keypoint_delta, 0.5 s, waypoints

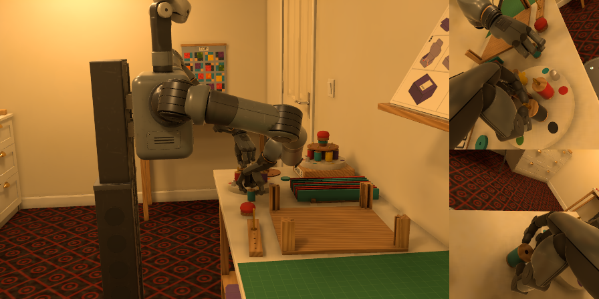R 87 534 1632, 0 100 0, -72 0 69, 20, tips 18 21 108, 26 71 109, 6 43 75, -13 40 66. L 66 486 1826, 0 100 -3, -46 2 89, 0, tips 16 -34 108, 24 -53 109, 6 -45 63, -14 -43 57. Base. Camera 560, 0 22 98, 100 2 0

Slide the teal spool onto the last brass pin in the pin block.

R500477494495499506506499495t500504500i500492500m500500500r500500499 L505436500498500503502500495t501503499i501493500m500502509r500502508 B500500500
